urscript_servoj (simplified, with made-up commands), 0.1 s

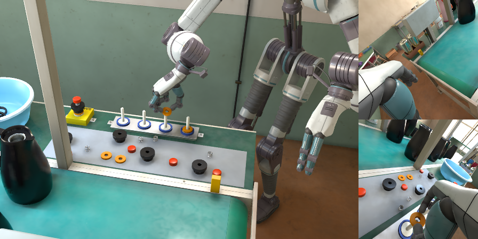R joints 43 26 -51 120 1 -104 73, 581 -58 97, 0 1 -100, 93 -38 -1, 16, tips 24 33 133, 26 82 135, 8 55 79. L joints 14 39 27 128 35 -96 21, 516 521 251, 0 0 -100, -94 -34 0, 119, tips 21 14 152, 30 -130 154, 6 -130 154. Torso joints 513. Base. Camera 1369 933 992, -53 -61 -59, -77 64 3
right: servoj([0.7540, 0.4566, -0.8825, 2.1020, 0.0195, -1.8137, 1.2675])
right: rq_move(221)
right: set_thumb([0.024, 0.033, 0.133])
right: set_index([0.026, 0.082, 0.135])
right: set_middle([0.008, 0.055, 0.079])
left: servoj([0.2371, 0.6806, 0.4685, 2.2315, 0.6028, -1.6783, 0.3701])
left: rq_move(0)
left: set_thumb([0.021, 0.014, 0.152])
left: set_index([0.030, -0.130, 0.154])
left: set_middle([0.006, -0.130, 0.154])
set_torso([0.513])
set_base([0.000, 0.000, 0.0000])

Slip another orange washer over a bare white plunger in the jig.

right: servoj([0.7470, 0.4643, -0.8814, 2.0985, 0.0160, -1.8019, 1.2679])
right: rq_move(253)
right: set_thumb([0.025, 0.037, 0.131])
right: set_index([0.027, 0.078, 0.133])
left: servoj([0.2374, 0.6812, 0.4676, 2.2317, 0.6020, -1.6790, 0.3705])
set_base([0.000, 0.000, 0.0003])
